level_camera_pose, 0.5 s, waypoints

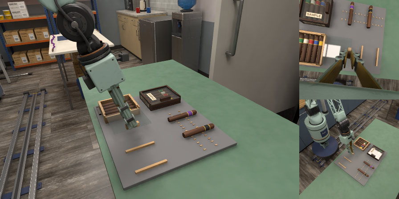R -87 380 544, 28 96 8, 40 -4 -92, 13. Camera 1261, -3 49 87, 100 5 0
R478595386528596508540496408013

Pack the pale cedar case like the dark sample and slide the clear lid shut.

R477596388528596508540496408007
